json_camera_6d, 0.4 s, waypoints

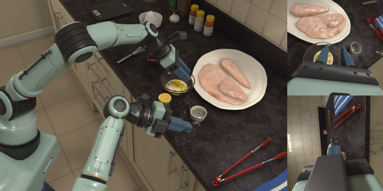R 130 95 870, 93 26 28, -35 86 38, 1. L 160 -78 1078, 68 60 42, -9 63 -77, 40. Camera 1722, 0 -71 -70
{"right": {"position": [0.130, 0.095, 0.870], "rotation": [0.143, 0.445, -0.884, -0.349, 0.858, 0.375], "gripper": 0.001}, "left": {"position": [0.160, -0.078, 1.078], "rotation": [0.730, -0.483, -0.485, -0.091, 0.634, -0.768], "gripper": 0.040}}

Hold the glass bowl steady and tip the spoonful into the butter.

{"right": {"position": [0.131, 0.095, 0.870], "rotation": [0.143, 0.445, -0.884, -0.349, 0.858, 0.375], "gripper": 0.000}, "left": {"position": [0.125, -0.144, 1.144], "rotation": [0.740, -0.584, -0.333, 0.098, 0.584, -0.806], "gripper": 0.040}}
